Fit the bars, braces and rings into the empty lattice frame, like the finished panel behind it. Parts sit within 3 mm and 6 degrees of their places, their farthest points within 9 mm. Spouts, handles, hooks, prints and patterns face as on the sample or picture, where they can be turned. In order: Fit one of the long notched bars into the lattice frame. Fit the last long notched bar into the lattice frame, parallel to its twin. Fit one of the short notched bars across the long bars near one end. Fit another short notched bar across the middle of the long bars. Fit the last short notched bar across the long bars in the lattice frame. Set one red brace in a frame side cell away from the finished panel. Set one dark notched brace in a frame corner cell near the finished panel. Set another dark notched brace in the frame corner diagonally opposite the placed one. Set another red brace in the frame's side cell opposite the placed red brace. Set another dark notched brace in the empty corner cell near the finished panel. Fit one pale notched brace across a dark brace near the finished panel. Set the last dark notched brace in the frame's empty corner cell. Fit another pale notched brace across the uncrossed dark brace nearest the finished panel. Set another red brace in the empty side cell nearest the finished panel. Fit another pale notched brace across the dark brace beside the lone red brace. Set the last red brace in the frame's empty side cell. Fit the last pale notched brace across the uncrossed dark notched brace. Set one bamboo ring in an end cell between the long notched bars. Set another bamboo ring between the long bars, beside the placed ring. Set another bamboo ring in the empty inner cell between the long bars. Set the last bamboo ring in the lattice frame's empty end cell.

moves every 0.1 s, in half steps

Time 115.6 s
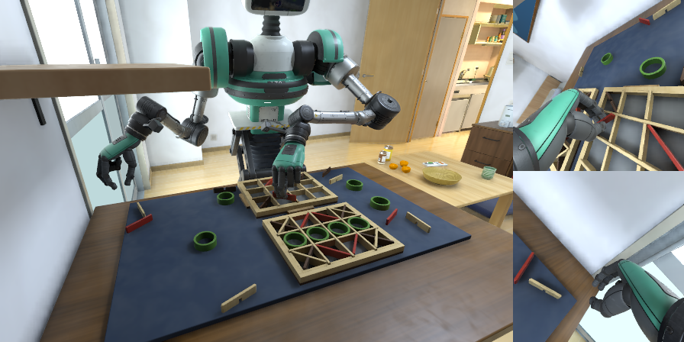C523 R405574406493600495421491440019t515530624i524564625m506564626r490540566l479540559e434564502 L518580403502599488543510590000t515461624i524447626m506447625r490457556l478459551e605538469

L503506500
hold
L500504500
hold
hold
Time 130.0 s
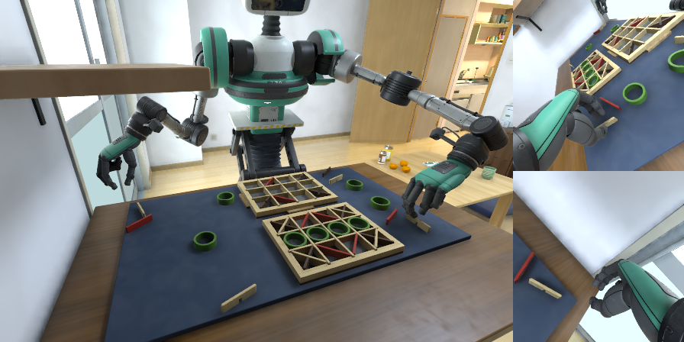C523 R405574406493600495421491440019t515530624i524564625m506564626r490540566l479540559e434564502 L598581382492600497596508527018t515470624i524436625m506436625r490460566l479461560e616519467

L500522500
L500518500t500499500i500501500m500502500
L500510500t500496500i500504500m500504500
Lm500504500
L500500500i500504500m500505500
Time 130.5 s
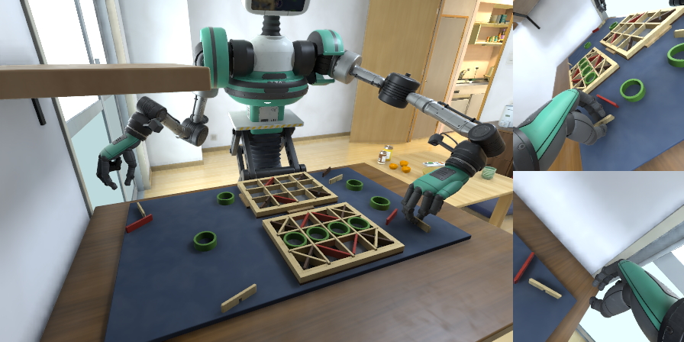C523 R405574406493600495421491440019t515530624i524564625m506564626r490540566l479540559e434564502 L598584382492600497596508527012t515466624i524439625m506440625r490460566l479461560e615520466

Lt500497500i500504500m500505500
Li500504500m500505500
Lt500497500i500504500m500505500
Lt500497500i500504500m500505500
Lt500497500i500504500m500504500
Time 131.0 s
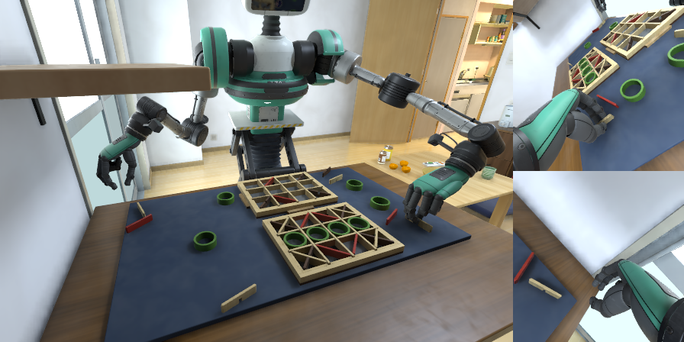C523 R405574406493600495421491440019t515530624i524564625m506564626r490540566l479540559e434564502 L598585382493600497596508527003t515464624i524445625m506447626r490460566l479461560e615520466

L500496500t500501500i500505500m500500499
L500480500t500496498i499501499m500502498e510486502
L498464501500502500500t501487496i498504498m499506497r500499498l500500498e515480505
L485458510501508502500t502480493i498506497m499509496r500500497l501500497e515482508
L468462521504514502500t502481493i498508497m499509496
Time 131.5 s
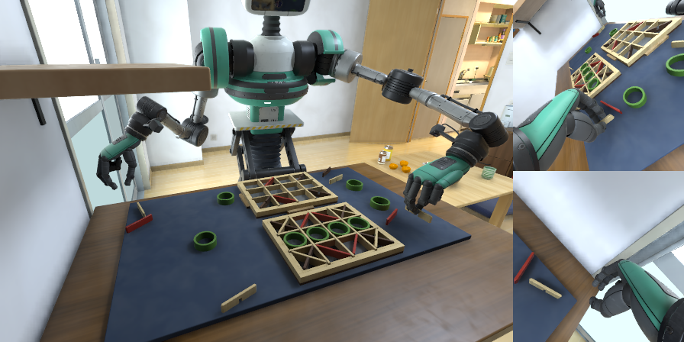C523 R405574406493600495421491440019t515530624i524564625m506564626r490540566l479540559e434564502 L596577383492600498597508524000t516462624i524446625m506447625r490460564l479461557e617517467

L445470535506524500500i498509496m499510495r500500497l501499497
L428476545507532502500r500500497
L419486550510536502500l500500498
L416496550510536502500r500500497l500500498
L416500550510536502500
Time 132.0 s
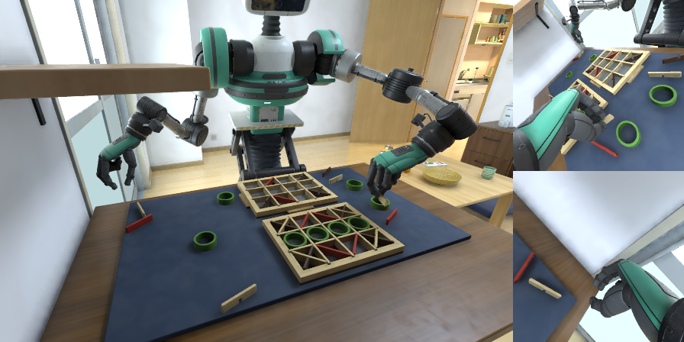C523 R405574406493600495421491440019t515530624i524564625m506564626r490540566l479540559e434564502 L576574395492599507600508495000t515462624i523446625m505448625r491460560l479460554e618517468

L419500550508536501500t501482493r500499497l500499498e484500485
L416500550510536499500e480498480
L416498550510534499500
L416500550510536499500r499499499l500499498
L422500548509534498500
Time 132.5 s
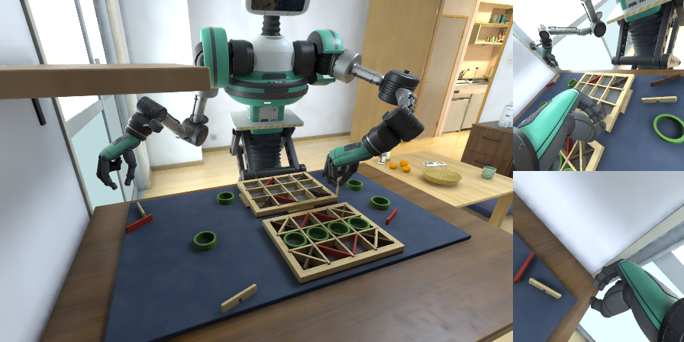C523 R405574406493600495421491440019t515530624i524564625m506564626r490540566l479540559e434564502 L556574408497599516594509466000t515462624i523446625m505448625r490459557l479459552e612518463

L437508540506526498500
L456514528504518499500r500499499
L478512514503510500500
hold
hold
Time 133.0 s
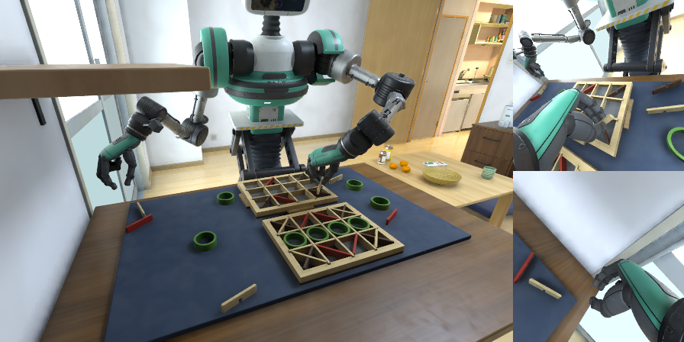C523 R405574406493600495421491440019t515530624i524564625m506564626r490540566l479540559e434564502 L546576414501598520588509453000t515462624i523446625m505448625r490458556l478458551e607520459

hold
L499502498501502502500
L499506498501504502500
L499508498
L499510498
L500508500
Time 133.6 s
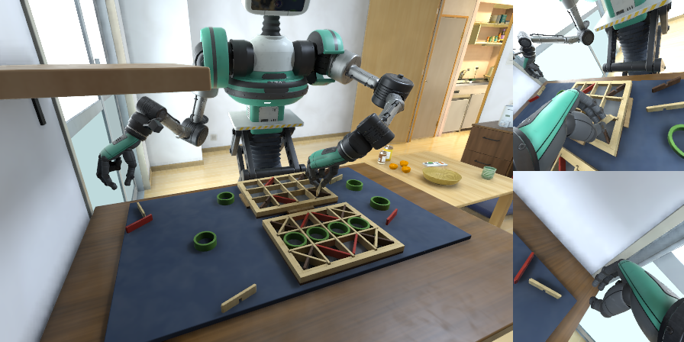C523 R405574406493600495421491440019t515530624i524564625m506564626r490540566l479540559e434564502 L546578414501598521587510451000t515462624i523446625m505448625r490458556l478458551e606521459

L500506500
L499504496
L498504494498500501500
L499506498491500505500
L501508504484500509500e527498519
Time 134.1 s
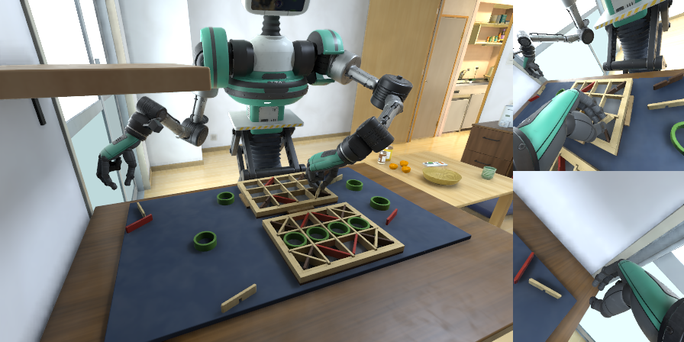C523 R404574406493600495421491440019t515530624i524564625m506564626r490540566l479540559e434564502 L545579413499598518587510451000t515462624i523446625m505448625r490458556l478458551e606522459

L504510507480500510500t500482493r500499500
L504512505481500509500
L503508503487500506500
hold
L500506500
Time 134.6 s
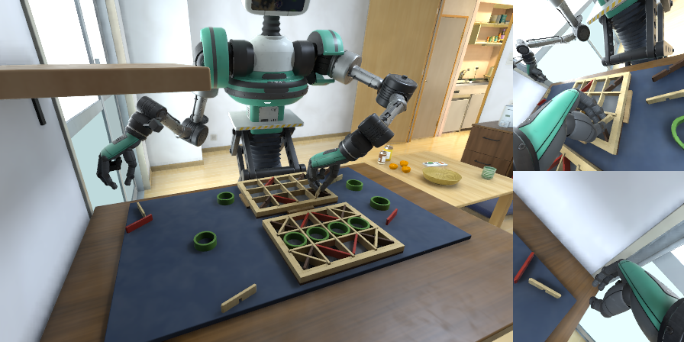C523 R405574406493600495421491440019t515530624i524564625m506564626r490540566l479540559e434564502 L546581414493600505586508450000t515461624i523446625m505448625r490457556l478458551e612522464

hold
Lt500487495i499506497m501507496
L500502500t500495499i500502499m500503499
L498498501t500501500i500499500m499500500
Lt500502500m499499500
Lt500502500i500498500m500498500
Lt500502500i500498500m500497500
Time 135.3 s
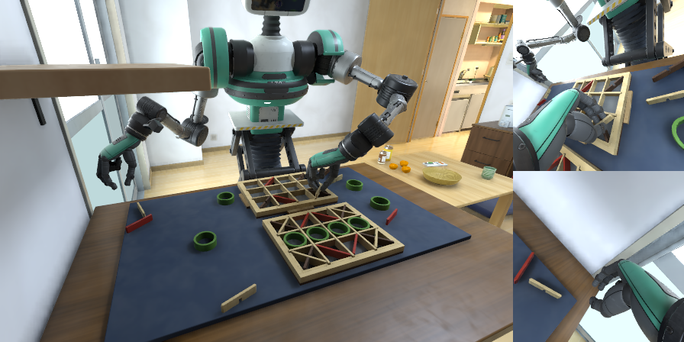C523 R405574406493600495421491440019t515530624i524564625m506564626r490540566l479540559e434564502 L545580414493600505586509450003t515464624i524445625m505446626r490457556l478458551e612522464

Lt500503500i500497500m500497500
hold
Lt500503500
L500498500
L500486500t500502500
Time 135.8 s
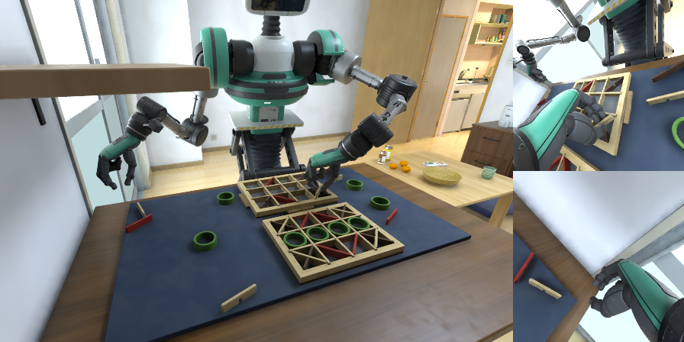C523 R405574406493600495421491440019t515530624i524564625m506564626r490540566l479540559e434564502 L545580414493600505586509450009t515467624i524442625m505443626r490457556l478458551e612522464

L500474497t500501500m500499500r500500501l500500501
L503478495495496491500t500499500i500499500m500497500r500502503l500501503
L509490492490490485500m501497500l501503504
L511498488487488482500i500498501r500502506l501502505
L509500489488490484500l500501503
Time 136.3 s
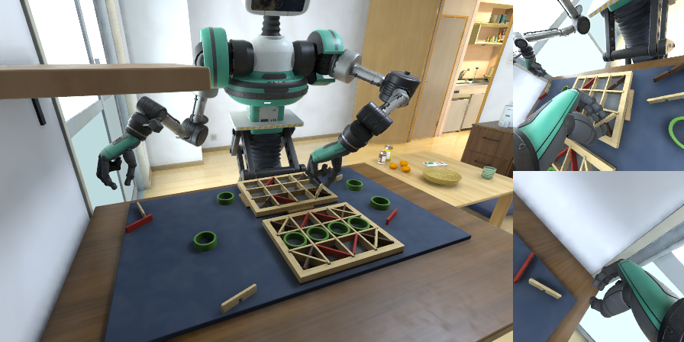C523 R405574406493600495421491440019t515530624i524564625m506564626r490540566l479540559e434564502 L547577412500600500589500453011t515467624i524441625m505440626r490459559l479461554e614519465

L505504493492494488500l500500502
L503508497r500500502l500500502
L500512500r500500502
L501514502l500500502
L501514502i500500499r500500502
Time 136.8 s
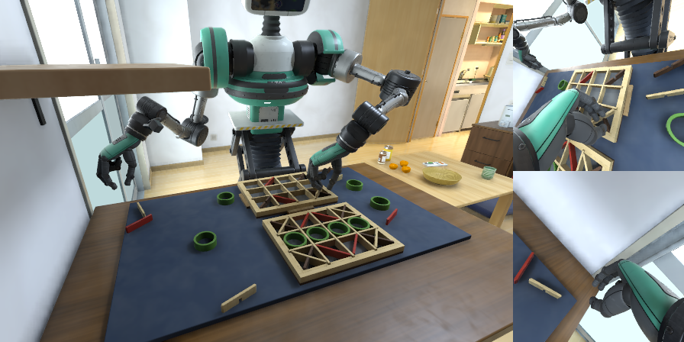C523 R405574406493600495421491440019t515530624i524564625m506564626r490540566l479540559e434564502 L548578411507600496590492457011t515467624i524440626m506441625r490460564l478461558e614518465

L502516499m501498500l500500501
L502514499
L500514500
Li500499501
Lm500499501
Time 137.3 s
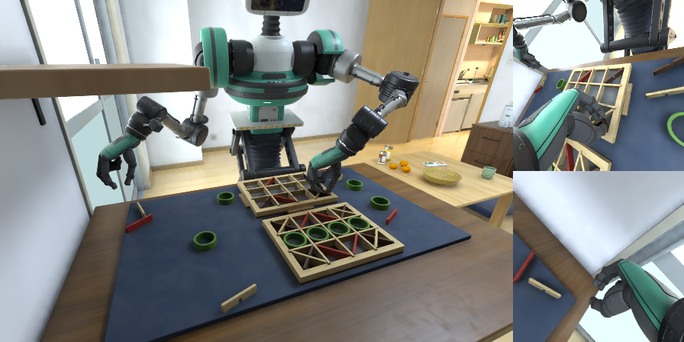C523 R404574406493600495421491440019t515530624i524564625m506564626r490540566l479540559e434564502 L548581411507600496590492457011t515467624i523442624m507440624r490460566l478461559e614519465

Li500497502
L504512499i501496502
L504510499
L504498499i501495502m499499501
L504486502t500504501i501491502m499495501
L507472520501502502500i500492501m500496500
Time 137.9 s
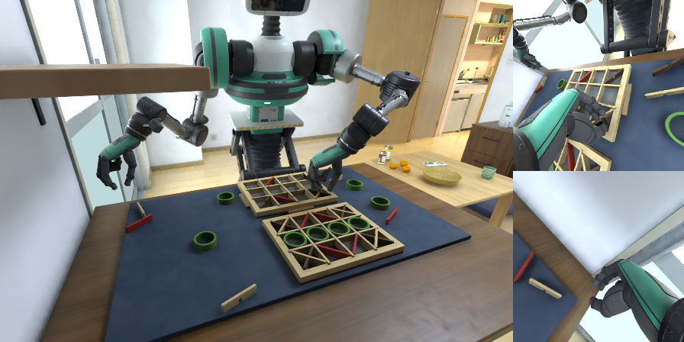C523 R405575406493600495421491440019t515530624i524564625m506564626r490540566l479540559e434564502 L549579411507600496590492457017t515468624i524435627m506437626r490460566l478461559e614519465

L513466542502504506500i500498499e532482528
L524476572504508507500t500501500i500502499
L531488595506510510500
L533498604508512512500m500501500
L534500606508512512500
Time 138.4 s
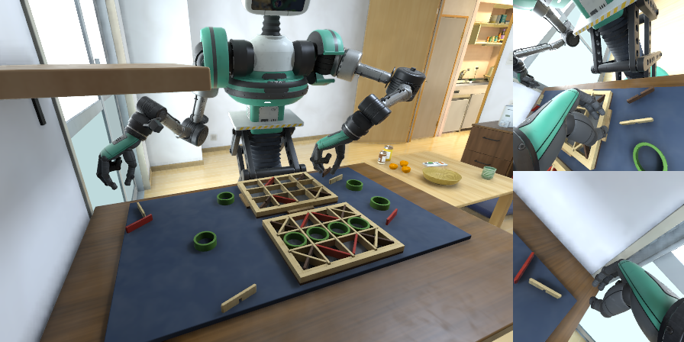C523 R405574406493600495421491440019t515530624i524564625m506564626r490540566l479540559e434564502 L555575434498600500586501449019t515470625i524436626m506436626r490460566l478461559e626517479

L534502606508514512500
L532506603509512511500e536484575
L525514582508510509500
L518518556507508508500
L510512529
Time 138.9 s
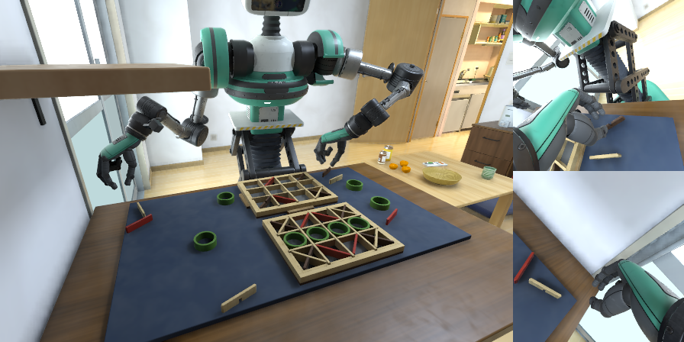C523 R405574406493600495421491440019t515530624i524564625m506564626r490540566l479540559e434564502 L561577454491599505581511442019t515470625i524436626m506436625r490460566l478461559e634514497

hold
L500500500
hold
L500502500
L500512500
L500522500
L500524500
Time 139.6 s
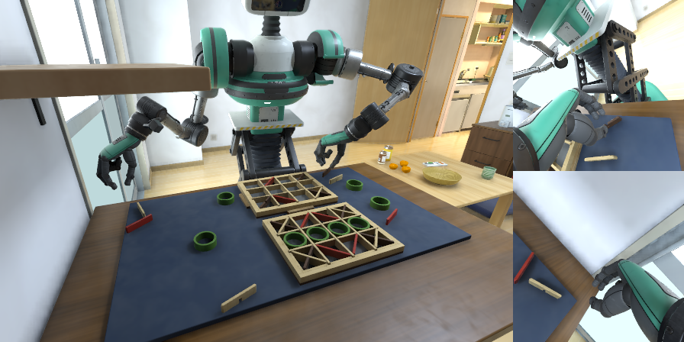C523 R405574406493600495421491440019t515530624i524564625m506564626r490540566l479540559e434564502 L561580455490599506581511442019t515470625i524436626m506436625r490460566l478461559e634515497

L501524502
L501522502
L500518500t500497500i499504500m500503500
Lt500495500i499506500m500505500
L498504501t500495500i500506500m500505500
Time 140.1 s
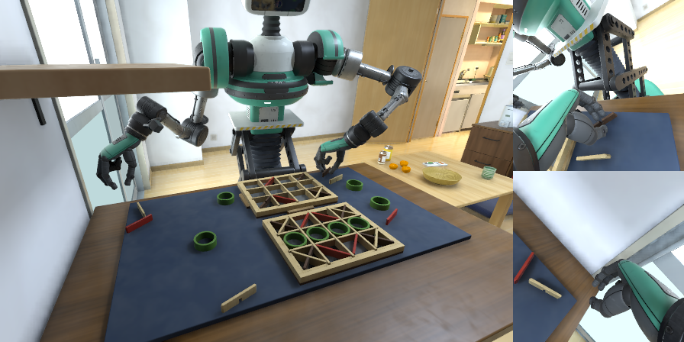C523 R405574406493600495421491440019t515530624i524564625m506564626r490540566l479540559e434564502 L562585456490599506581511442014t515468625i524439626m506439626r490460566l478461559e633517497

Lt500495500i500506500m500506500
Lt500495500i500506500m500506500
Lt500495500i500506500m500506500
Lt500495500i500505500m500506500
Lt500495498i499503498m500502498
